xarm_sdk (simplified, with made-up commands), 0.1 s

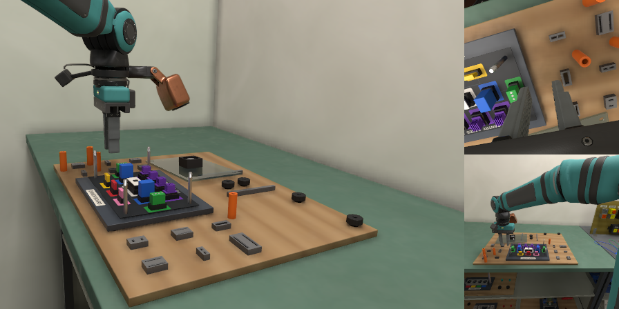R 359 537 81, 0 0 -100, -27 96 0, 26. Camera 411 -262 256, 24 94 -23, 97 -23 5
arm.set_servo_cartesian([358.8, 536.7, 81.0, 179.9, 0.1, -164.1])
arm.set_gripper_position(205)

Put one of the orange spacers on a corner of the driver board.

arm.set_servo_cartesian([327.4, 595.1, 79.2, 179.9, 0.0, -167.6])
